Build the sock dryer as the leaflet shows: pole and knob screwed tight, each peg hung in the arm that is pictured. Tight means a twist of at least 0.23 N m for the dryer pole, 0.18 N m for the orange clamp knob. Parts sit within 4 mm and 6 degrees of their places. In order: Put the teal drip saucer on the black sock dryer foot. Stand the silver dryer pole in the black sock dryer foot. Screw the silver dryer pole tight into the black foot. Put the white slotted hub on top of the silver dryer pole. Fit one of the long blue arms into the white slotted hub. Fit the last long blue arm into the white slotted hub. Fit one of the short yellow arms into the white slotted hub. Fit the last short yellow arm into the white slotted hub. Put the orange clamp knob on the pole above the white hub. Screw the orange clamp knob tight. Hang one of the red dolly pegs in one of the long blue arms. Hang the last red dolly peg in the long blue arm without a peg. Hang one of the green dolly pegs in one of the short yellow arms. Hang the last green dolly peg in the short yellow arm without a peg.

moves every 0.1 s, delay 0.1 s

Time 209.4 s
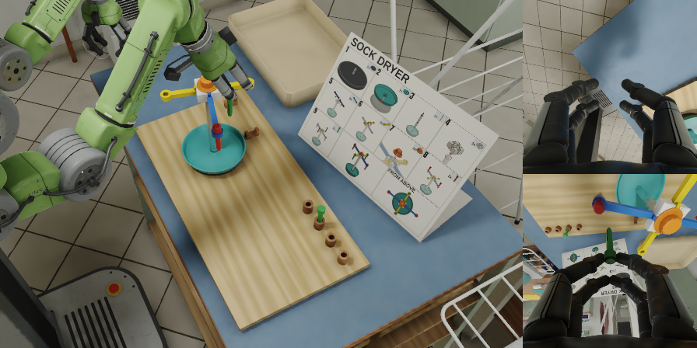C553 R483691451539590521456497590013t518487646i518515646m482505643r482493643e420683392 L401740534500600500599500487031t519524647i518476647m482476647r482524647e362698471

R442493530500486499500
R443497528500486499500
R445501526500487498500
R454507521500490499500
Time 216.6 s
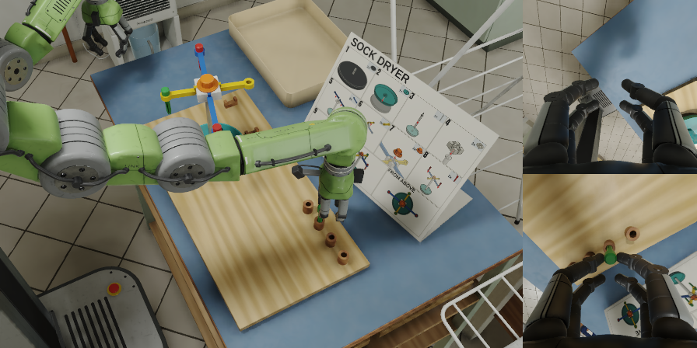C553 R536755418499600500505500600015t518486647i518517647m482514647r482486647e464679394 L401740534500600500599500487031t519524647i518476647m482476647r482524647e362698471

Rt500508495i500487494m500491495r500509495
Rt500508496i500489495m500493497r500507497
Ri500488495m500495498r500505498
Rt500509497
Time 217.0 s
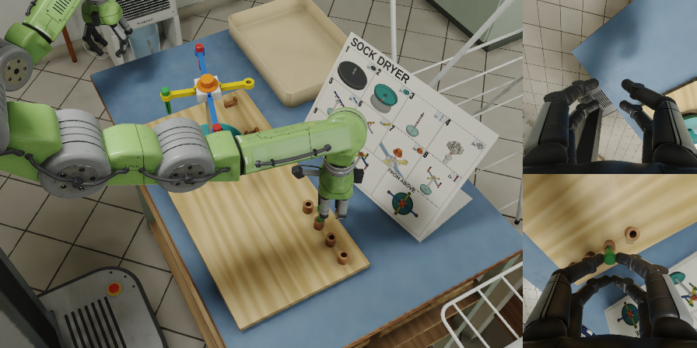C553 R536755418499600500505500600013t518486646i518515646m482507643r482493643e464679394 L401740534500600500599500487031t519524647i518476647m482476647r482524647e362698471

hold
hold
R499486500
R498472500
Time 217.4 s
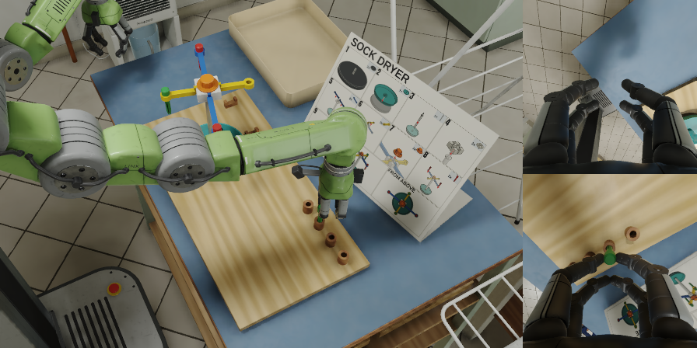C553 R536755418499600500505500600013t518486646i518515646m482507643r482493643e464679394 L401740534500600500599500487031t519524647i518476647m482476647r482524647e362698471

R496463504
R492462509
R484460523
R475459536
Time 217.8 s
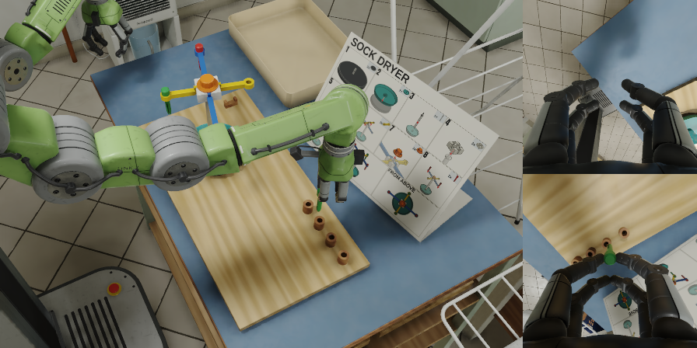C553 R534740421500600500505500600013t518486646i518515646m482506643r482493643e462678394 L401740534500600500599500487031t519524647i518476647m482476647r482524647e362698471

R469459544499500500500
R468459545
R468458544e489480521
R469457542
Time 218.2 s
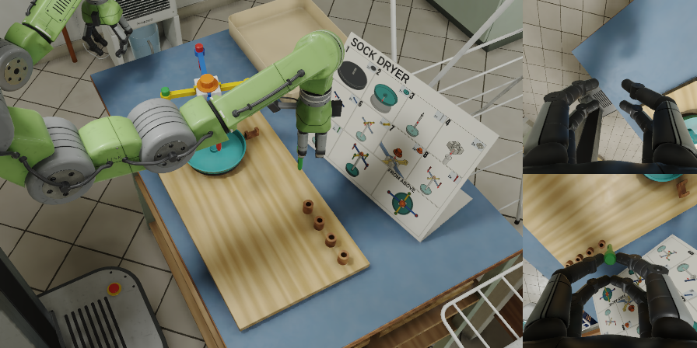C553 R522723439501600499505501600013t518486646i518515646m482506643r482493643e456675401 L401740534500600500599500487031t519524647i518476647m482476647r482524647e362698471

R468456542
R468457542
R468458543
R468460543e490467524
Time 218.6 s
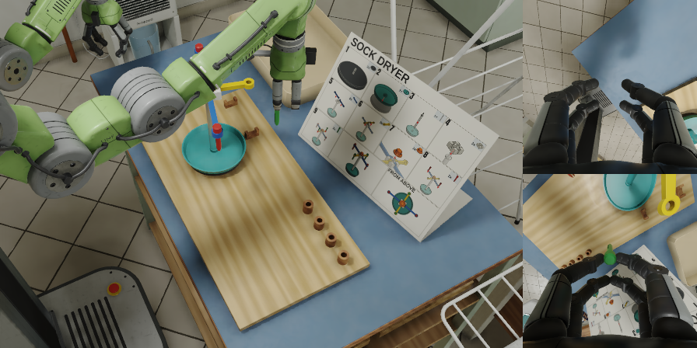C553 R510706457501600499505501600013t518486646i518515646m482506643r482493643e451666410 L401740534500600500599500487031t519524647i518476647m482476647r482524647e362698471

R469467541501500500500e489466522
R472474537e490472520
R479488526e494487515
R487500515
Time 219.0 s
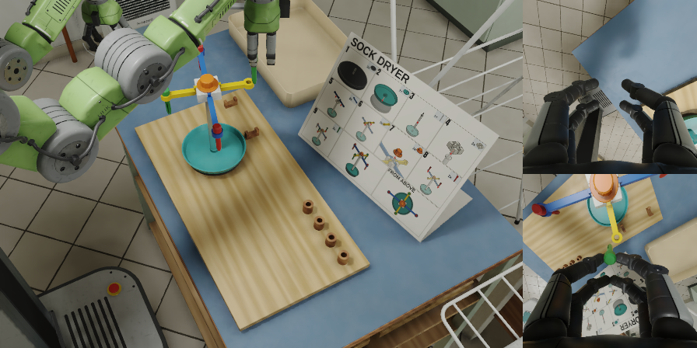C553 R498693474501600500505500600013t518486646i518515646m482507643r482493643e446653419 L401740534500600500599500487031t519524647i518476647m482476647r482524647e362698471

R495504505
hold
R500500498
hold
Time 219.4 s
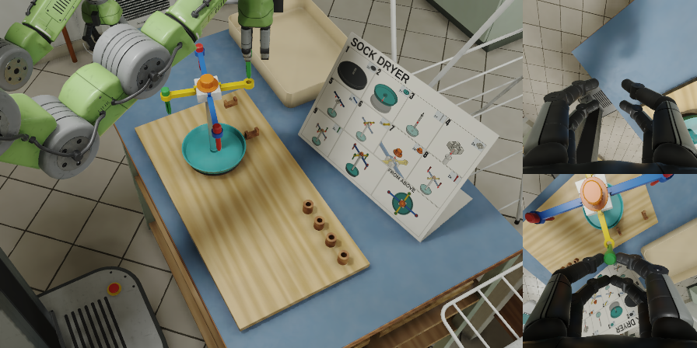C553 R496695476501600500505500600013t518486646i518515646m482506643r482493643e445653421 L401740534500600500599500487031t519524647i518476647m482476647r482524647e362698471

hold
R499502498500500502500
R500504497499500503500
R500506497499500503500
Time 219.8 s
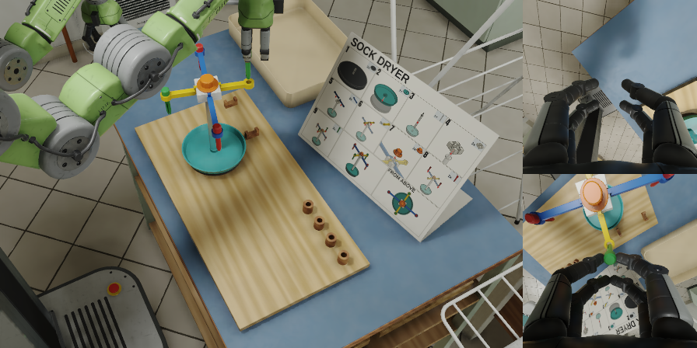C553 R496696476498600499505501600013t518486646i518515646m482506643r482493643e446653422 L401740534500600500599500487031t519524647i518476647m482476647r482524647e362698471

R500507498
R500512498
R499515498
R499517498
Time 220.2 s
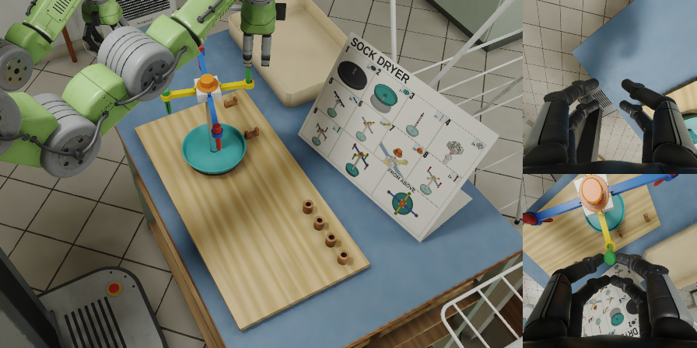C553 R496700476497600499505502600013t518486646i518515646m482506643r482493643e447655422 L401740534500600500599500487031t519524647i518476647m482476647r482524647e362698471

R499517498
R499518498
R499518498
R499517498
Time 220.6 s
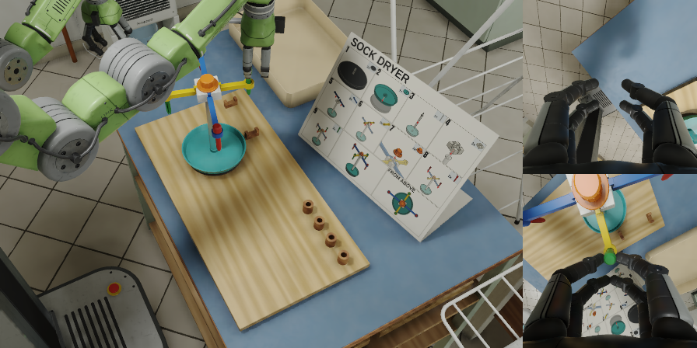C553 R496707476497600499505502600013t518486646i518515646m482506643r482493643e446660421 L401740534500600500599500487031t519524647i518476647m482476647r482524647e362698471

R499515498
R499509498
hold
hold
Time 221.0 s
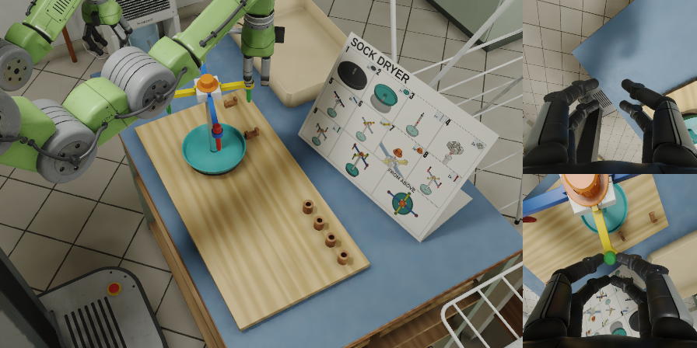C553 R496713476497600499505501600013t518486646i518515646m482506643r482493643e446665421 L401740534500600500599500487031t519524647i518476647m482476647r482524647e362698471

hold
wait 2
R499498498
hold
hold
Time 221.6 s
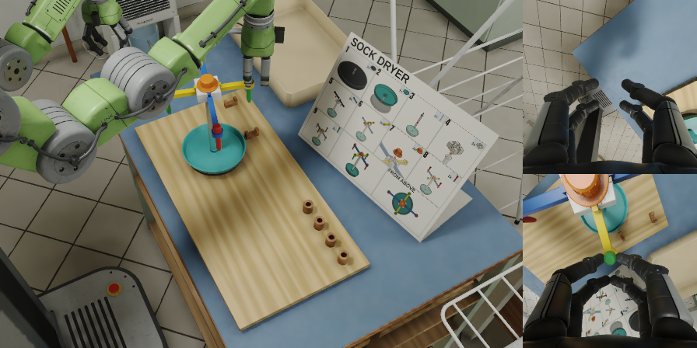C553 R496712476497600499505501600013t518486646i518515646m482506643r482493643e446664421 L401740534500600500599500487031t519524647i518476647m482476647r482524647e362698471

hold
R499499498500501500500t500504498i500494498m500498499r500502499
Rt500499500i500499500m500499500r500501500
Ri500501500m500501500r500499500
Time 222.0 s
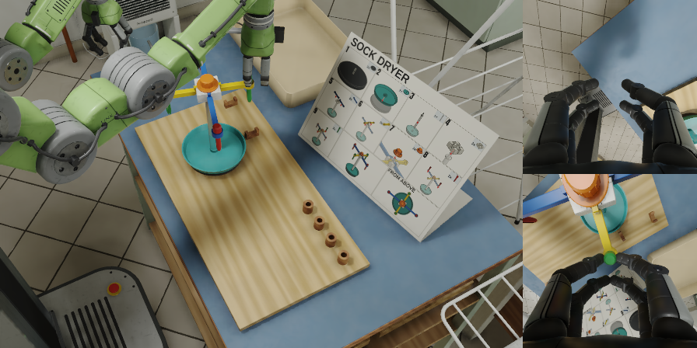C553 R496712476497600499505501600014t518486646i518515646m482507643r482493643e446664421 L401740534500600500599500487031t519524647i518476647m482476647r482524647e362698471

R499497498t500499500i500502500m500502500r500498500
R499488498500499500500t500498500i500502500m500503500r500497500
R500476498t500497500i500503500m500503500r500497500
R500464499t500492500i500508500m500511502r500489502
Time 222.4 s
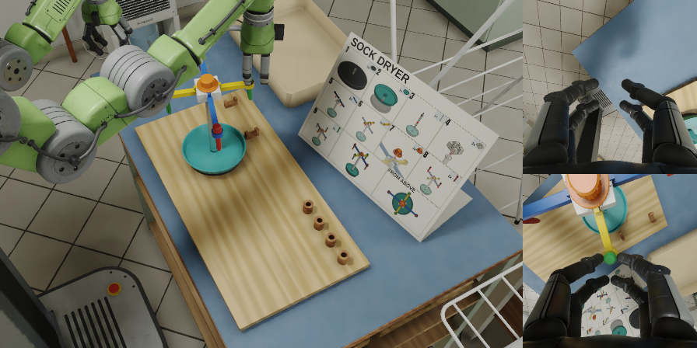C553 R496709476497600499505501600018t518484647i518518647m482509643r482491643e446663421 L401740534500600500599500487031t519524647i518476647m482476647r482524647e362698471

R499458499t500487500i500513500m500518503r500482503
R499462499t501486500i500514500m500520503r500480503
R499470498i500509500m500515502
R499483498r500492501
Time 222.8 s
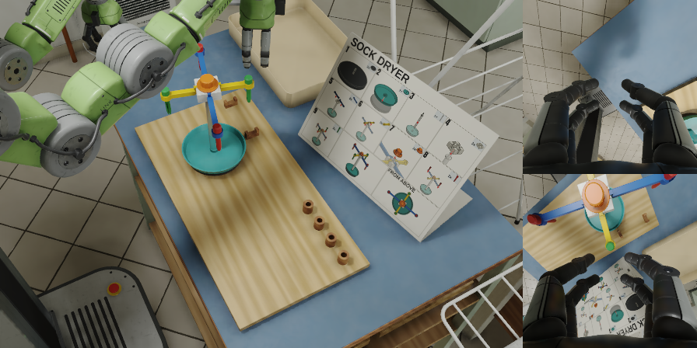C553 R496694476497600499505501600045t518469647i518531647m482527646r482473646e447653422 L401740534500600500599500487031t519524647i518476647m482476647r482524647e362698471

Rt500499500m500504500r500496500
hold
hold
hold
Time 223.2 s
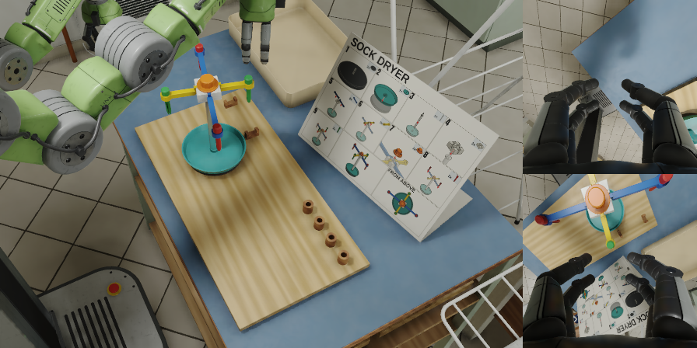C553 R496691476497600499505501600050t519467647i518533647m482532647r482467647e447650422 L401740534500600500599500487031t519524647i518476647m482476647r482524647e362698471

hold
hold
hold
hold
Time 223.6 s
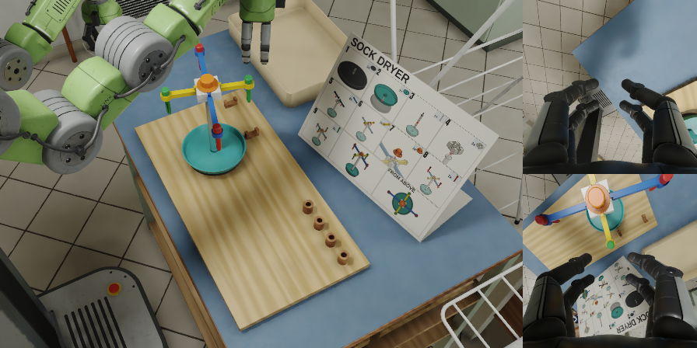C553 R496691476497600499505502600050t519467647i518533647m482533646r482467647e447650422 L401740534500600500599500487031t519524647i518476647m482476647r482524647e362698471

hold
hold
hold
hold
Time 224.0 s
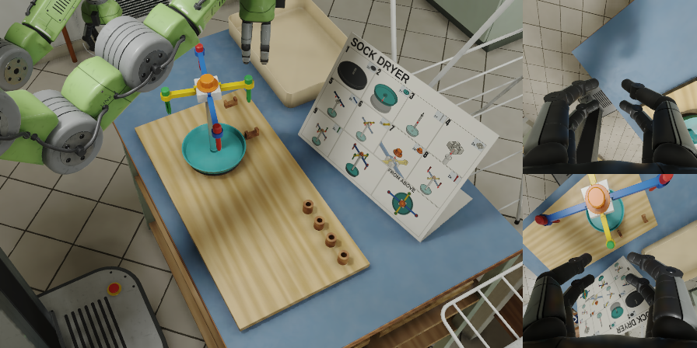C553 R496691476497600499505502600050t519467647i518533647m482533646r482467647e447650422 L401740534500600500599500487031t519524647i518476647m482476647r482524647e362698471

done
